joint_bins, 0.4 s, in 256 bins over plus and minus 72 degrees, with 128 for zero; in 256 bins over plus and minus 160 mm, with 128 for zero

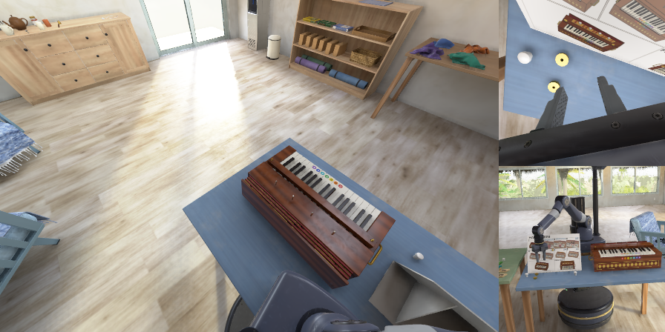R joints 50 60 56 0 65 -74, 436 -452 124, 0 1 -100, -41 91 1, 46. Torso joints 495. Base. Camera 1 198 775, 50 38 -78, 61 -79 0

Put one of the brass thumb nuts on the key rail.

131 140 118 129 126 134 106 128 128 128 128
